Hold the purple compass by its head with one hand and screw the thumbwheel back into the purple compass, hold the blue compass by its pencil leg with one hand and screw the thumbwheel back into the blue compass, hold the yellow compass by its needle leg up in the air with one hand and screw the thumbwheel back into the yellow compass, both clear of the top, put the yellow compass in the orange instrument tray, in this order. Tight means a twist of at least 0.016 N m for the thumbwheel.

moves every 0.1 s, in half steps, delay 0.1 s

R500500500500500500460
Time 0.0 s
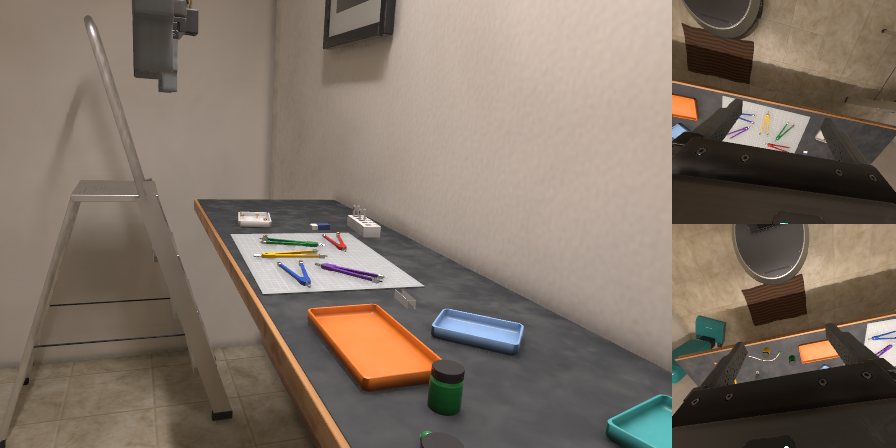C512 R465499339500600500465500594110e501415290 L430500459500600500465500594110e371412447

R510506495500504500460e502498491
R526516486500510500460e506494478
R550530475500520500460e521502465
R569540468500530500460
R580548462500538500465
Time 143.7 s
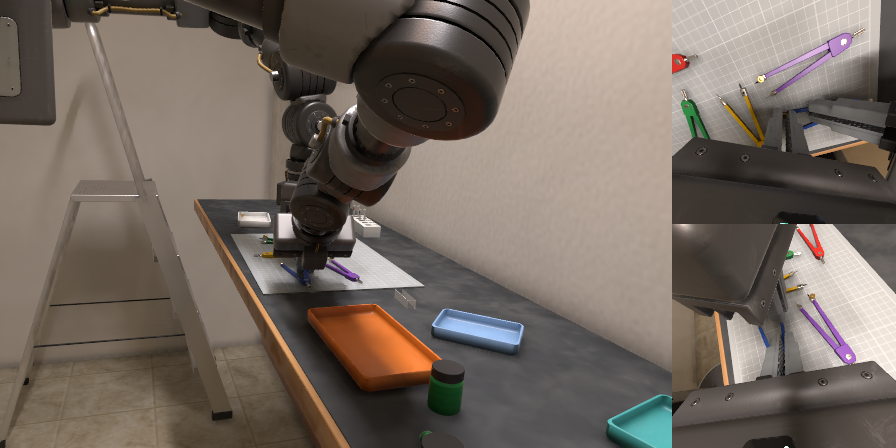C512 R488564448488567573599500517005e514491342 L486563458500600500476500403006e450459493

L500500500500500500510
L500500500500500500507
hold
hold
L499500499499474499500
L499500499499426499500
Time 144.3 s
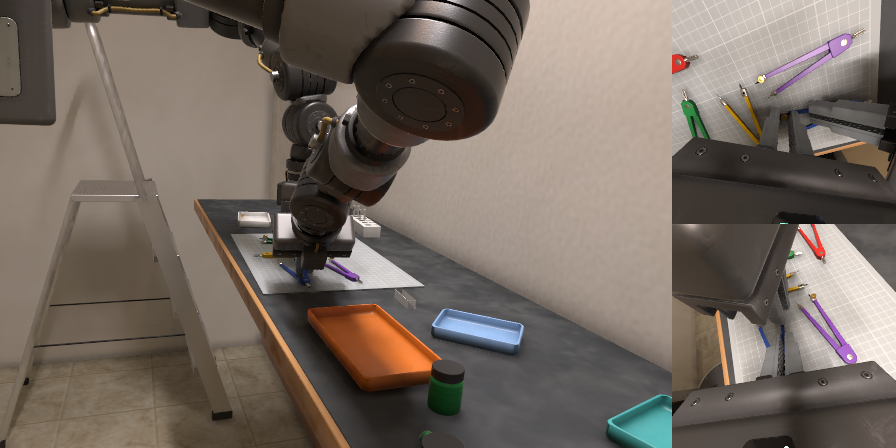C512 R487564448487567573598500517005e514491342 L486563458500600500478500403013e450459493

L500500500500388500500
L501500501500374500500
L500500500500370500500
L500500500500370500500
L499500501500370500500e500522506
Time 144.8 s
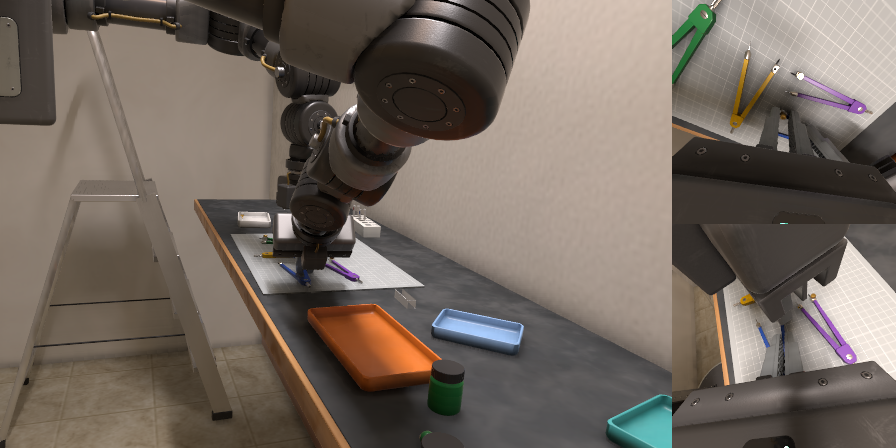C512 R487564448487567573598500517005e514491342 L486563457500600500568500427013e449467497

L499500501500372500500e501510501
L499500499500370500500e503500497
L500500497500370500500e501498496
L500500500500372500500e503502497
L500500500500370500500e501502499
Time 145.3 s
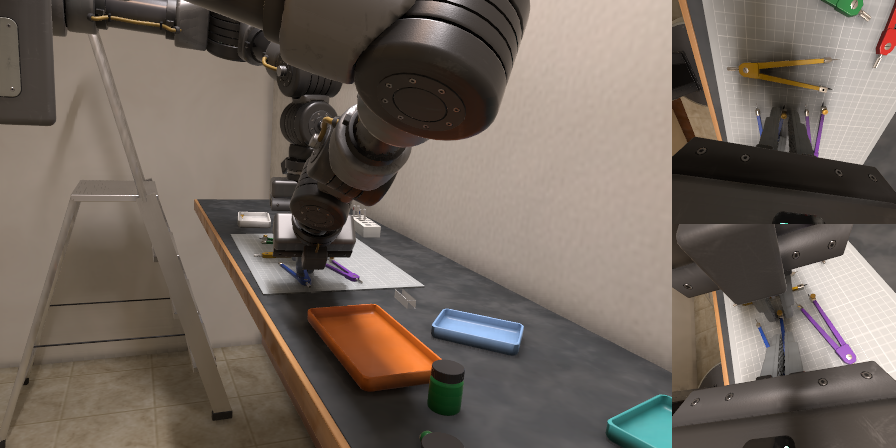C512 R488564448487567573598500517005e514491342 L486563457500600500596500529013e449470498

L500500500500370500500e497498500
L500498500500370500500e499494499
L500498500499370499500
L499500501499368499500e502508504
L499502501500396500500
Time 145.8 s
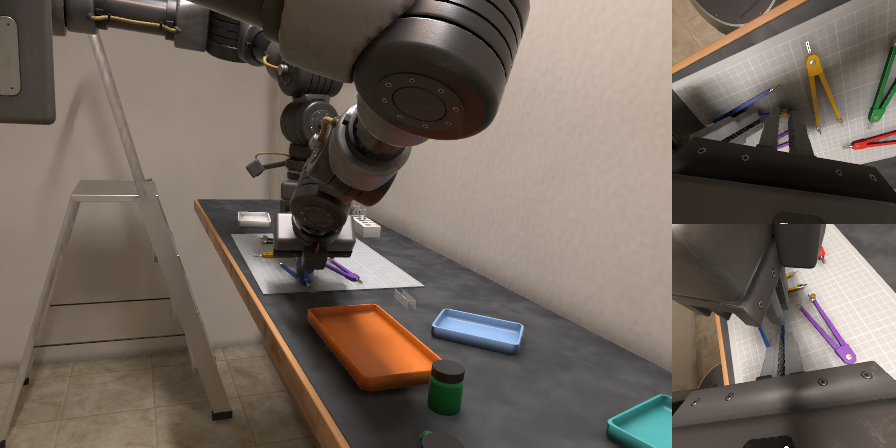C512 R488564448487567573598500517005e514491342 L486563457500600500516500599013e448470498

L500500500500444500500
hold
hold
hold
L500500500500500500486
hold
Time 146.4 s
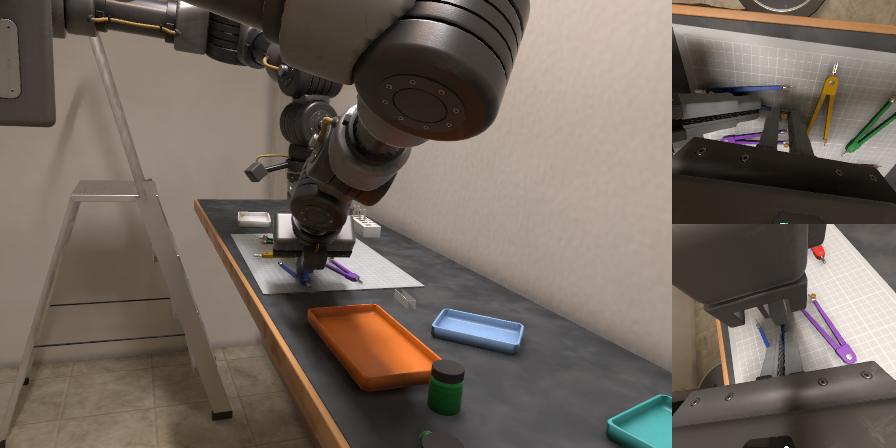C512 R488564448487567573598500517005e514491342 L486563457500600500480500598013e448471499

hold
hold
hold
hold
L500500497500528500500
L500500497500576500500e505478491
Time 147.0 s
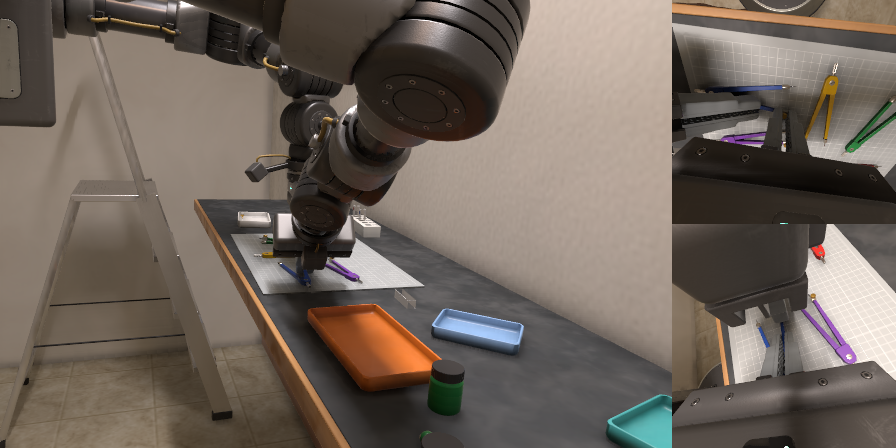C512 R488564448487567573598500517005e514491342 L486563457500600500481500598007e448471499

L500500497500612500500
L500500497500626500500e506462487
L499500499500630500500
L499500499500630500500
L500500500500628500500e503464481
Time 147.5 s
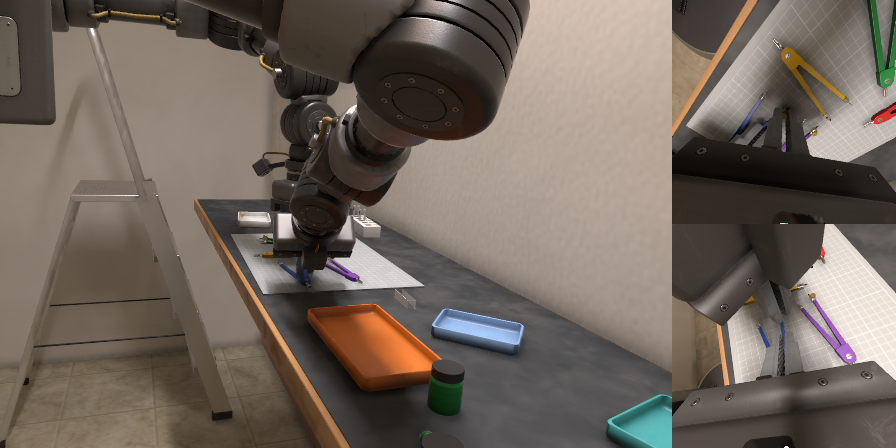C512 R488564448487567573599500517005e514491342 L486564457500600500571500570006e449464496

L500500500500630500500e503472481
L500500500500628500500e501486493
L500500500500628500500e501494496
L500500500500630500500e500502503
L500500500501630499500e500498500
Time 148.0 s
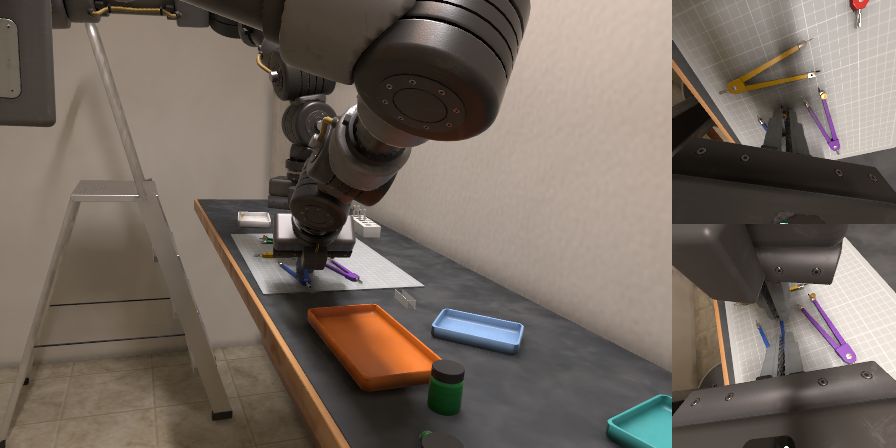C512 R488564448487567573599500517005e514491342 L486564457500600500594500467006e450459493

L500500500501630499500e500498500
L500500500500630500500e500500500
L500500500500630500500e500500500
L500500500500630500500e500498500
L500500500500602500500
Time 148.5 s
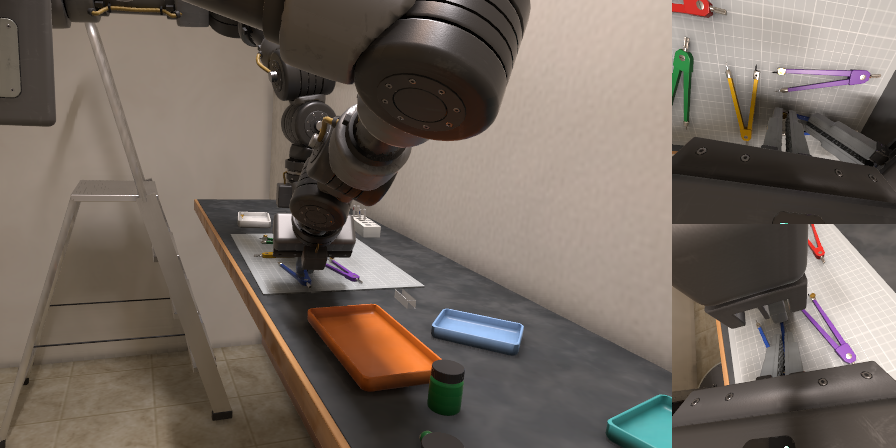C512 R488564448487567573599500517005e514491342 L486564457500600501511501401006e450459493

L500500500500554500500e500500500
hold
hold
hold
L501500499497500500510
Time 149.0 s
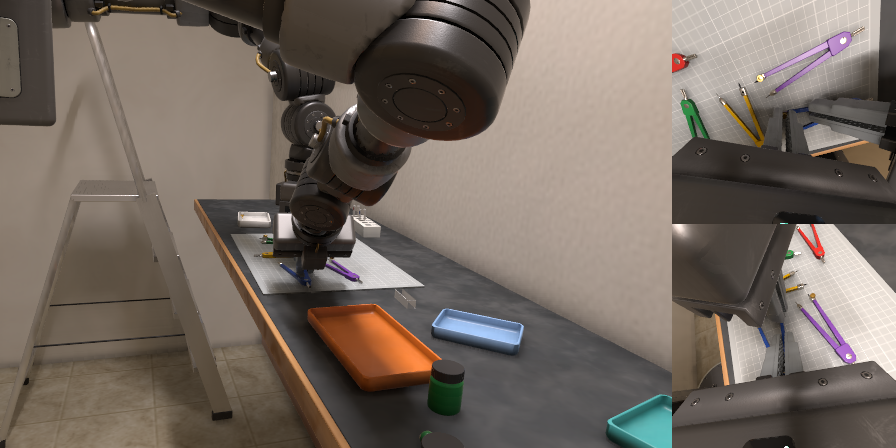C512 R488564448487567573599500517005e514491342 L486564457500600501476501403006e450458493

L501500499499500499507
hold
L499500501500500500500
L499498501500472500500
L500498500500426500500
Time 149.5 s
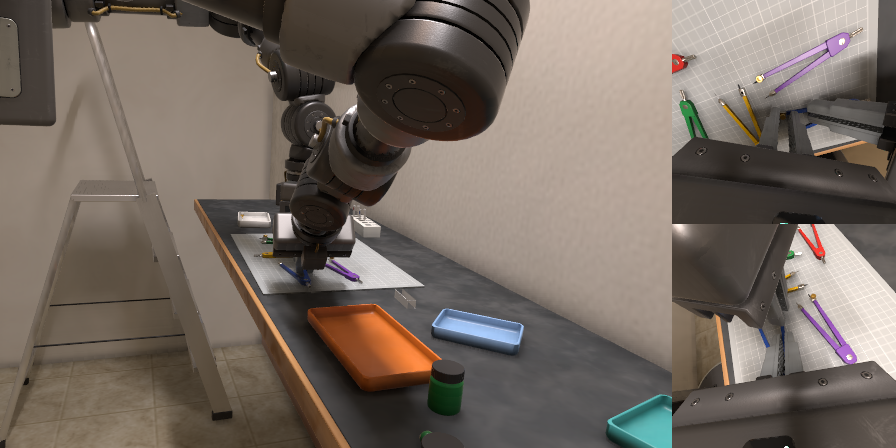C512 R487564448487567573598500517005e514491342 L486564457500600500477500403013e450459493

L500500500500388500500
L500502500500374500500
L500500500500370500500
L499500499500370500500
L500500500500372500500e495528509
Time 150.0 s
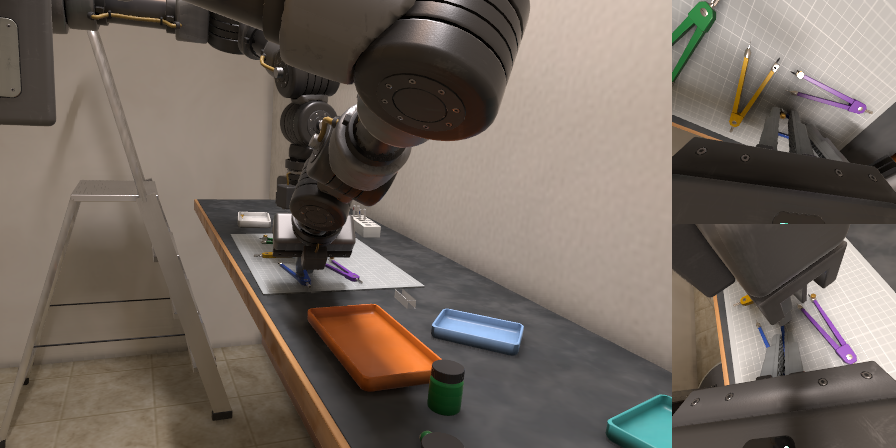C512 R487564448487567573598500517005e514491342 L486563457500600500568500427013e449466497

L500500500500370500500e497510503
L500500500500370500500e500504500
L500502500500372500500e501506499
L500500500500370500500e499494499
L499500501500370500500
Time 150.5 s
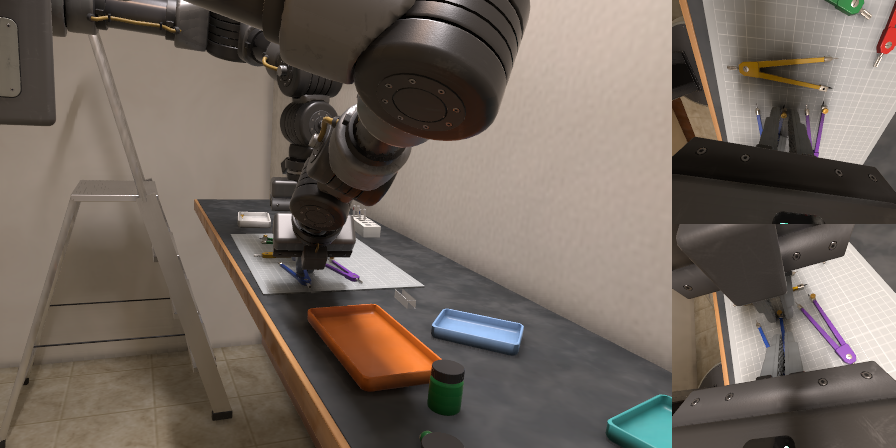C512 R488564448487567573598500517005e514491342 L486564457500600500596500529013e449470498

L500498500500370500500e500502500
L500500500500370500500e499494499
L500498500500372500500e501496499
L500500500500372500500
L500500500499396499500
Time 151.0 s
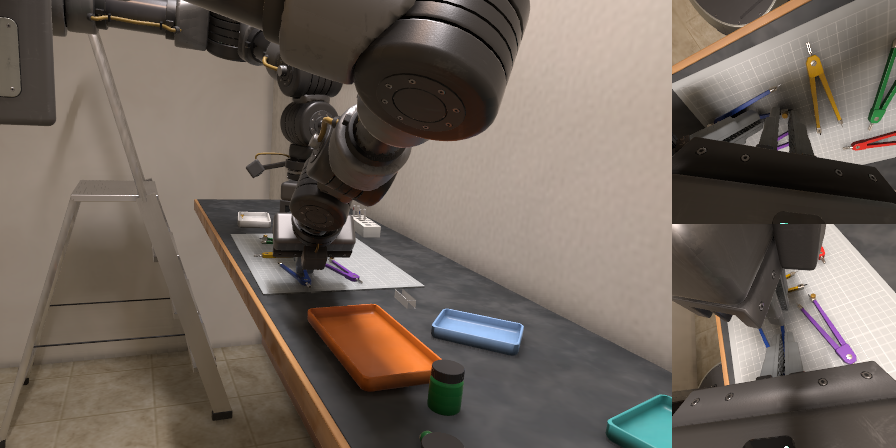C512 R488564448487567573598500517005e514491342 L486563457500600500515500599013e449470498

L499500501499444499500
hold
hold
hold
L500500500500502500486
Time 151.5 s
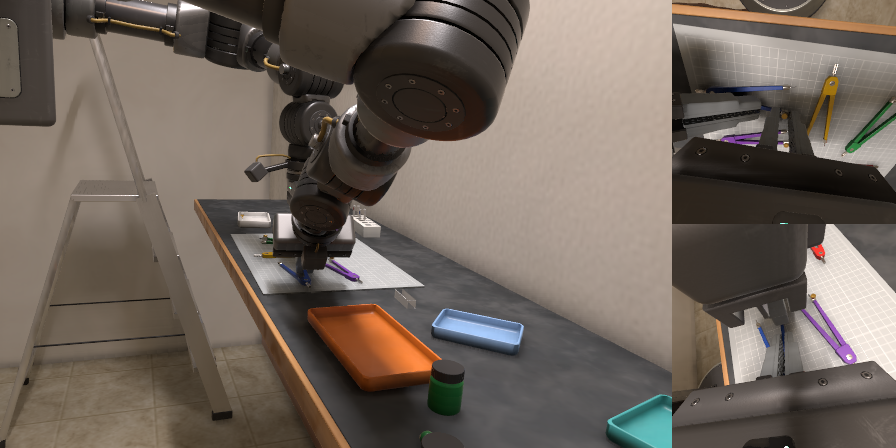C512 R488564448487567573598500517005e514491342 L486563457500600500479500598013e448473499

hold
hold
hold
L500500500500526500500
L500500500500574500500e507476493
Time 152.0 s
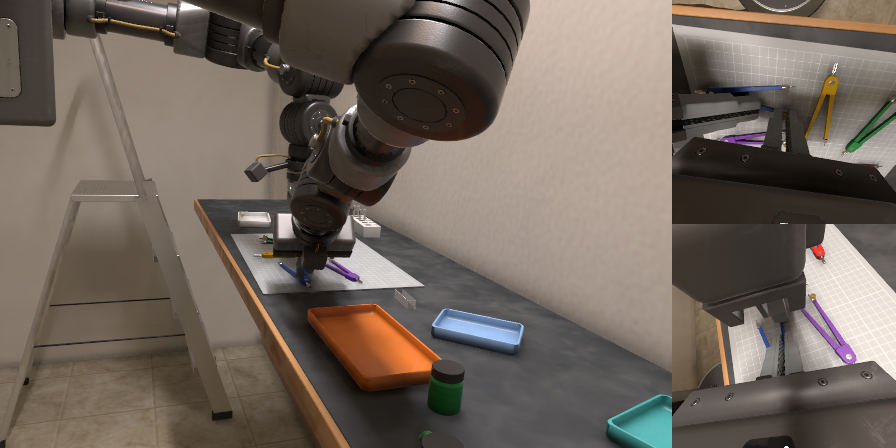C512 R488564448487567573599500517005e514491342 L486563457500600500481500598007e448473499

L500500500500612500500
L500500500500626500500
L500500500500628500500e506462487
L500500500501630499500
L500500500501628499500
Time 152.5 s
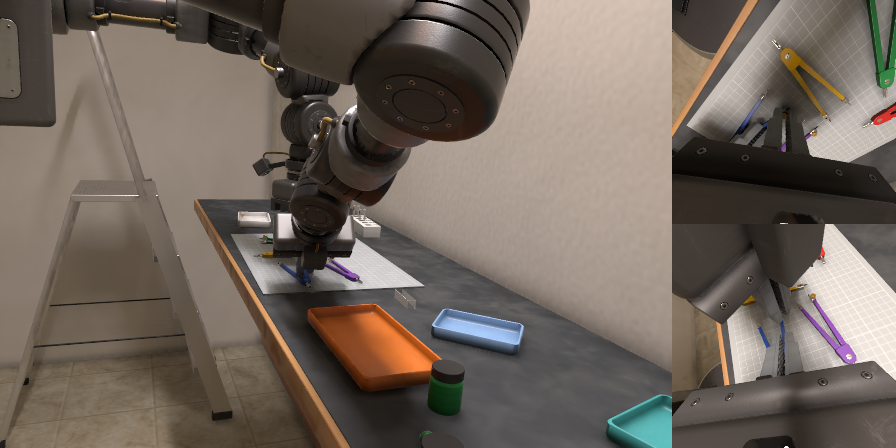C512 R488564448487567573599500517005e514491342 L486563457500600499571500571006e449466497

L499500499503630500500
L500500500501628501500
L500500500500630500500e501482493
L500500500500630500500e500494500
L500500500500630500500e500500500
